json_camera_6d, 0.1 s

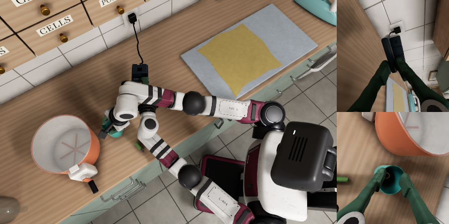R -230 55 873, -48 33 81, -59 -81 -2, 30. L -96 -126 934, -10 -87 47, 4 -48 -88, 11. Camera 960, -1 -36 -93
{"right": {"position": [-0.230, 0.055, 0.873], "rotation": [-0.651, 0.490, -0.580, -0.589, -0.808, -0.020], "gripper": 0.030}, "left": {"position": [-0.096, -0.126, 0.934], "rotation": [-0.994, 0.075, -0.082, 0.036, -0.479, -0.877], "gripper": 0.011}}

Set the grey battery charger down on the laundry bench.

{"right": {"position": [-0.229, 0.056, 0.872], "rotation": [-0.651, 0.490, -0.579, -0.589, -0.808, -0.022], "gripper": 0.030}, "left": {"position": [-0.096, -0.124, 0.931], "rotation": [-0.994, 0.073, -0.084, 0.039, -0.474, -0.880], "gripper": 0.000}}
